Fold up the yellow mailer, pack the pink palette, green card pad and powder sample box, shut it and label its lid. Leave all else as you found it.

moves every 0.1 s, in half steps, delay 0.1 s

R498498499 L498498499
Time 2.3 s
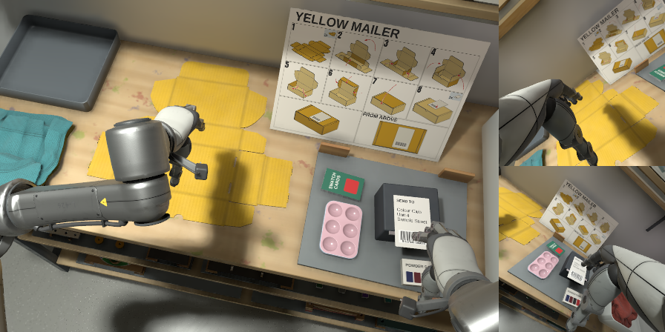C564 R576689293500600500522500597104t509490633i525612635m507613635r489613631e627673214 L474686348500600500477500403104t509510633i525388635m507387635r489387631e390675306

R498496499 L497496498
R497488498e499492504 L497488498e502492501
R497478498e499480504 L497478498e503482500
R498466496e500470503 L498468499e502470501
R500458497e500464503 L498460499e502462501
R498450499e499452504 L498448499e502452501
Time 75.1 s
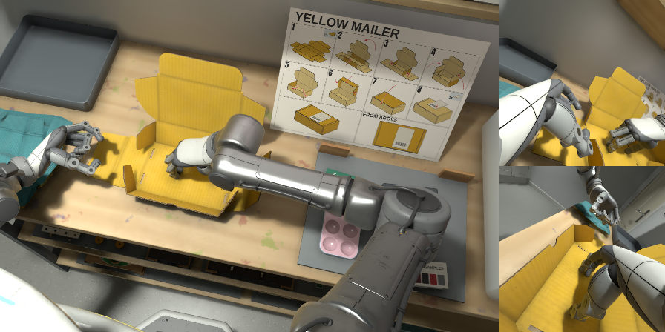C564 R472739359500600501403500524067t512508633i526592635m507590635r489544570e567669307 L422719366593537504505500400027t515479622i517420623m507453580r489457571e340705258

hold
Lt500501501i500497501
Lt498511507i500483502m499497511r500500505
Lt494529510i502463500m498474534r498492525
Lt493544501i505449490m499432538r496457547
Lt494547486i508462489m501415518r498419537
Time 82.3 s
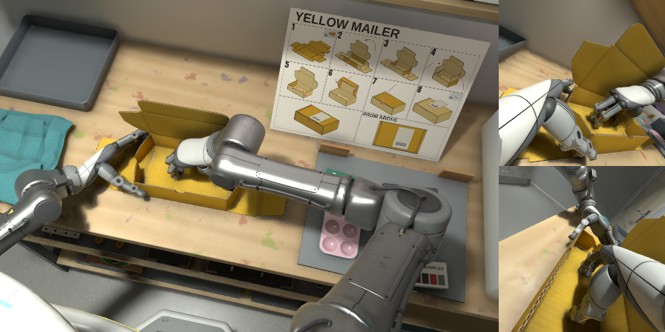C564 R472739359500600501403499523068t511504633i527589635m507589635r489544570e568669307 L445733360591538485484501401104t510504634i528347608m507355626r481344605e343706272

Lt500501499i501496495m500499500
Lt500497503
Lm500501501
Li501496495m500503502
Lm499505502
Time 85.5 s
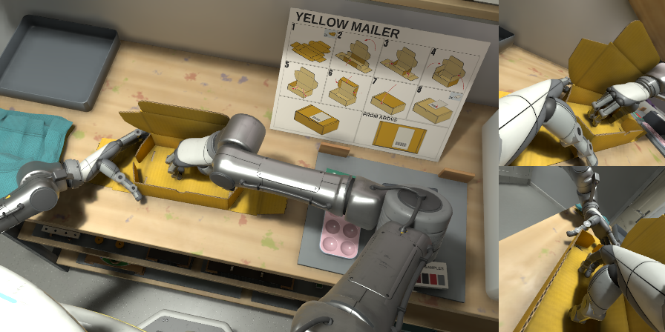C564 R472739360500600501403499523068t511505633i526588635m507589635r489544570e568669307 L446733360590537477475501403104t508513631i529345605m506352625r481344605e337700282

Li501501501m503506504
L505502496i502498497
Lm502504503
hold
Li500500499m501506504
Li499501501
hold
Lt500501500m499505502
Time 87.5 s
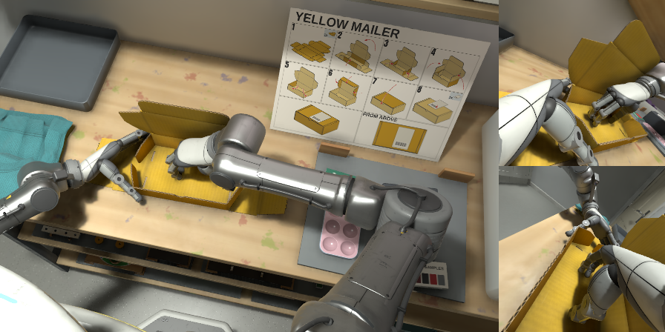C564 R472739360500600501403499523068t511505633i526588635m507589635r489544570e568669307 L446733361590538477475502403104t508517631i528344604m505353625r481344605e337700282

Lt500498501i502498497m499506504
Lt500496501i502497495
hold
Lt500497501i502497495
hold
Lt500498501
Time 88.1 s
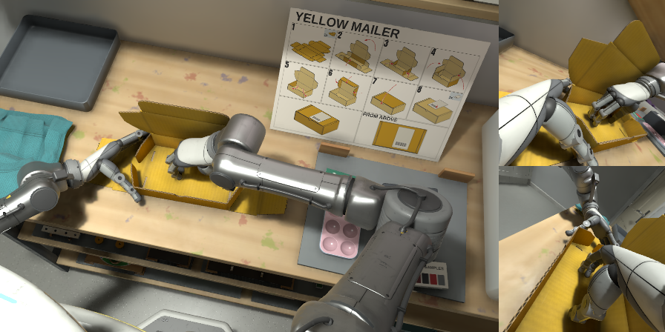C564 R472739360500600501403499523068t511505633i526588635m507589635r489544570e568669307 L446733361590538477475502403104t508517630i529343603m505353625r481344605e337700282

Lt500499501i502497495
hold
Lt501492503i500496495m501507503
Lt501490503m501509505
Lt501493502i500497495m502511506
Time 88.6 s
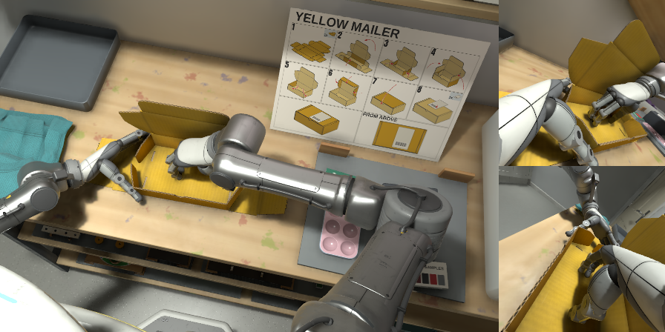C564 R472739360500600501403499523068t511505633i526588635m507589635r489544570e568669307 L446733361590538477475502403104t508515631i529342601m506354625r481344605e337700282

Lt500497501m502513507
Li500500499
Li500499499m501513507
Lt500498500
hold
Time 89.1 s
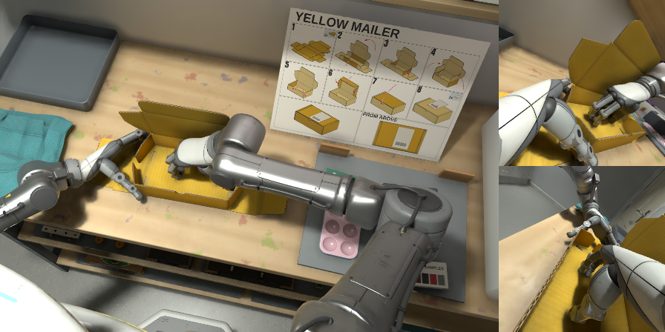C564 R472739360500600501403499523068t511505633i526588635m507589635r489544570e568669307 L446733361590538477475502403104t508514632i529341600m506357627r481344605e337700283

hold
hold
hold
Lt499508496i500502502m500494497
Lt498513493m500492495
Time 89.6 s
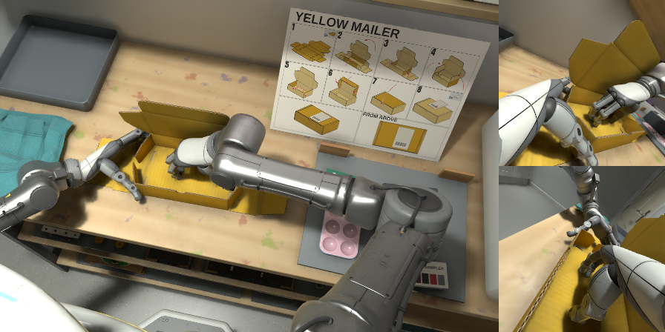C564 R472739360500600501403499523068t511505633i526588635m507589635r489544570e568669307 L446733361590538477475502403104t508515630i529341599m506357627r481344605e336700283

Lt498515492i500503503m500491494
Lt499507496i500503503m500496497
Lt500499501i500503505m500502502
Lt501494504i500504505m500505504
Lt501489506i501504505m500505503
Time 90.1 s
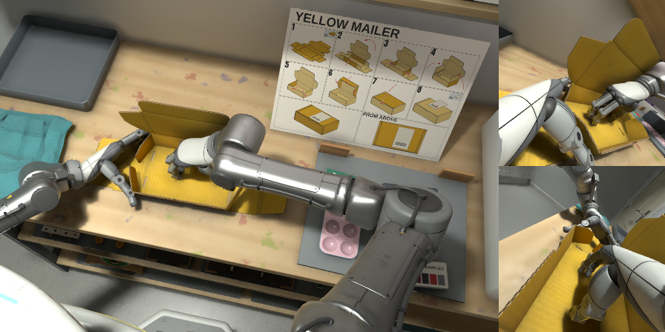C564 R472739360500600501403499523068t511505633i526588635m507589635r489544570e568669307 L446733360590537477474501403104t507529624i528345605m506349622r481344605e337700283

Lt502485507m500507504
Lt502487506i502501501m500509505
Lt502487505i503499498m500510506
Lt502487504i503497495m500510506
L504500498
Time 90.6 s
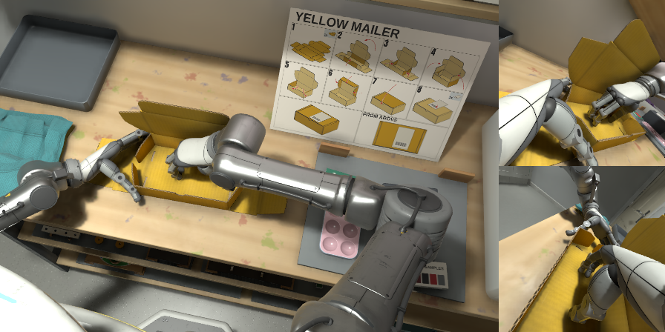C564 R472739360500600501403499523068t511505633i526588635m507589635r489544570e568669307 L446733361590538476474501403104t508516630i529347607m506354625r481344605e336700283

hold
L508500496500496500500t498513495i498501501m500498499
L511500498500492500500t498517493m500496498
L514502498500490500500t498517492i498501502
L513500500497490500500i499501503m501499500
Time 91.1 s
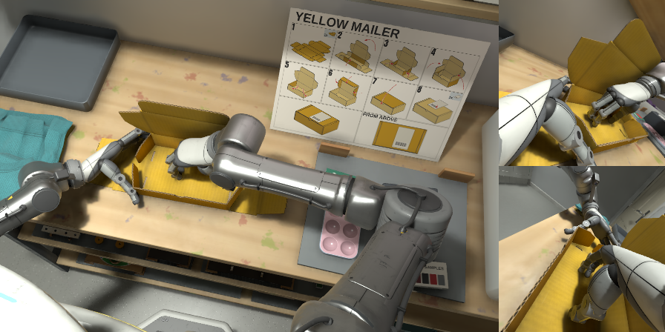C564 R472739360500600501403499523068t511505633i526588635m507589635r489544570e568669307 L447733361590538479477501403104t506530623i529345604m506351623r481344605e339703280

L509500502497492500500t500500501i500502503m501502502
L504500501t501487507i501501502m501505504
hold
Lt502484507i501498497m499503502
Lt502481507i501497495m498502500
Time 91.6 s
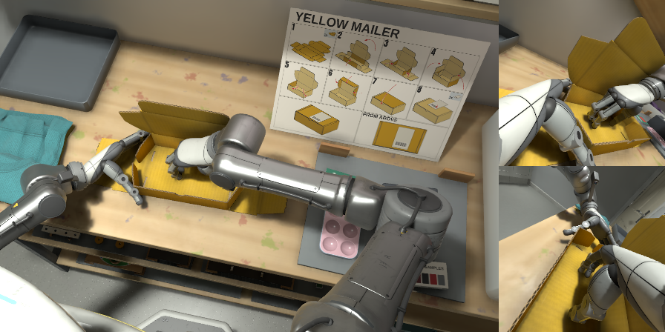C564 R472739360500600501403499523068t511505633i526588635m507589635r489544570e568669307 L448733361591538481480500402104t507523627i529345605m506352625r481344605e342705277

Lt502481506m498500499
Lt502484506i501496495m498503501
Lt501489505i500496495m500513507
Li500496495m501514508
Li500499498m501511507
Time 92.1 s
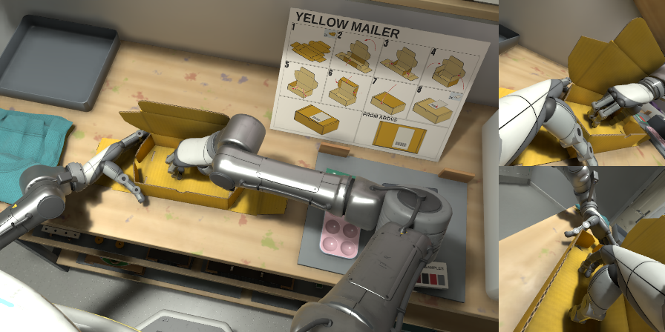C564 R472739360500600501403499523068t511505633i526588635m507589635r489544570e567669307 L447733361591538481480500402104t508518629i529341600m504355625r481344605e342705277

Lt501489505i500500501m501508505
hold
hold
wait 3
R501512496 L506500499
R501506496 L503500500
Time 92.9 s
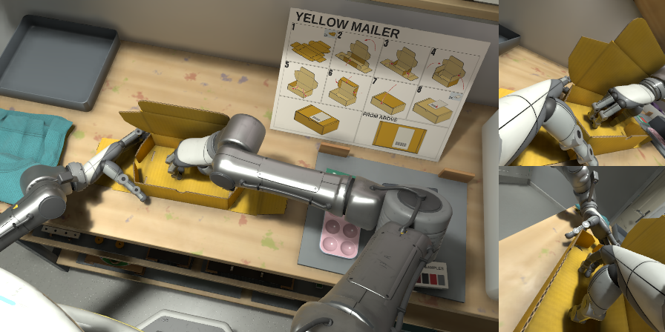C564 R472739360500600501403499523068t511505633i526588635m507589635r489544570e568669307 L447733361591538482481500402104t508516631i529342600m505356626r481344605e343706276

R501500496 L501500498
R501492496
R502480491500498500500e507480508 L500500497
R504470488500494500500t500500501i500501500r500499502e511472508
R506464482500492500500t500499500
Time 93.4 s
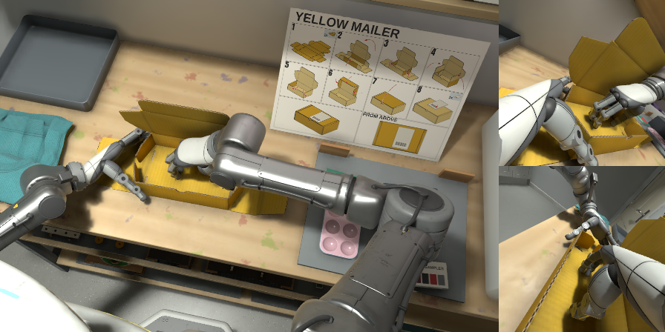C564 R473736359500600500403500523065t512510634i526591635m507592635r489544570e569666308 L447733361591538482481500402104t508515631i529342600m506356626r481344605e342705276

R507466480500490500500r500500501
R507478488
R502490494
hold
hold
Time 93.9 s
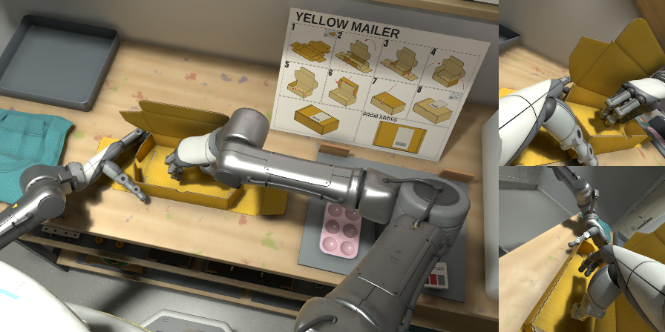C564 R474731356500600501402500518067t512509634i526592635m507592635r489544571e572663308 L447733361591538482481500402104t508515631i529342600m506356626r481344605e342705276

hold
hold
R501500498
R502500501
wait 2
R500500497
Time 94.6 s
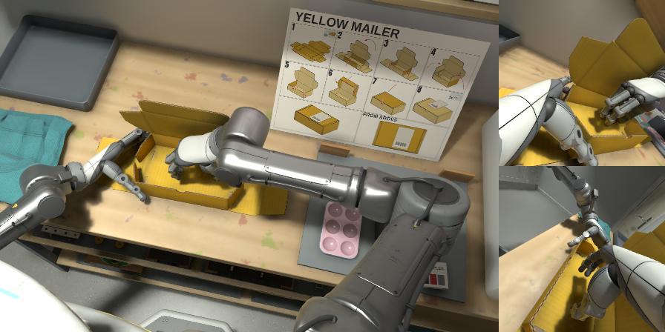C564 R474731356500600500402500518067t512509634i526592635m507592635r489544571e572662308 L447734361591538482481500402104t508515631i529342600m506356626r481344605e342705276

hold
R508482493t500498500i500503500m500504500
R518448489t499494500i500507500m500507500
R538432483500502500500t499491500i500510500m500510500
R554442481500502503500t498490500i500511500m500510500
R576462482501500506500t498489500i500508501m500510500
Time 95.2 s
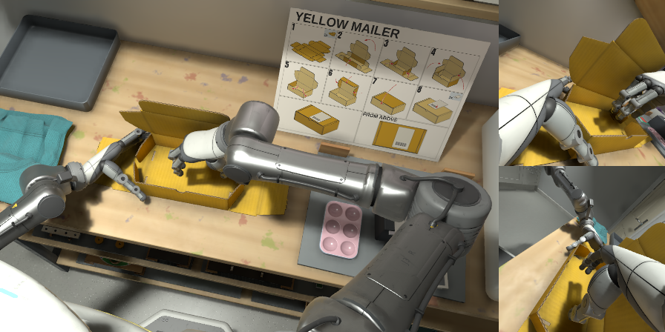C564 R481720354499600501402499519087t510500634i526603635m507602636r489544571e579655304 L447734361591538482481500402104t508515631i529342600m506356626r481344605e342705276

R592480484500500507500t499492500i499505501m500508500
R599494484500500510500i500504500
R599502484500500510500
R593512490500500507500
R582524494499500504500
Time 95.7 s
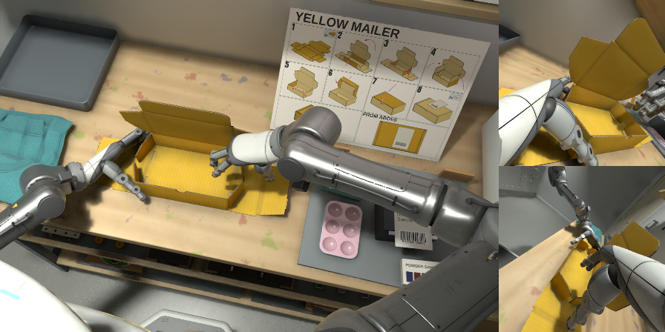C564 R505719350491600502402491519102t509492634i526610636m507610636r489544571e594645288 L447734361591538482481500402104t508515631i529342600m506356626r481344605e342705276

R575536496499500504500
R570542497502500504500
R554536498500500503500
R527518498 L501498498
hold
